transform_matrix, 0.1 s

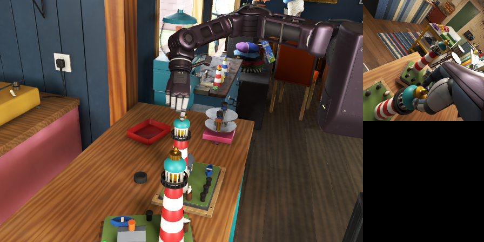R 466 -22 273, 0 0 -100, -26 97 0, 12, tips 13 22 104, 12 57 106, 6 37 63, -9 34 55, -18 33 50. Base. Camera 256 769 652, 23 -87 -44, -96 -28 5
matrix: -0.967 -0.256 0.002 0.466 -0.256 0.967 0.001 -0.022 -0.002 0.000 -1.000 0.273; gripper: 0.012; thumb: 0.013 0.022 0.104; index: 0.012 0.057 0.106; middle: 0.006 0.037 0.063; ring: -0.009 0.034 0.055; little: -0.018 0.033 0.050
base: 0.000 0.000 0.000

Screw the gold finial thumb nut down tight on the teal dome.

matrix: -0.965 -0.263 0.005 0.465 -0.263 0.965 -0.004 -0.023 -0.004 -0.005 -1.000 0.274; gripper: 0.011; thumb: 0.012 0.022 0.104; index: 0.012 0.054 0.105; middle: 0.006 0.037 0.062; little: -0.017 0.033 0.049
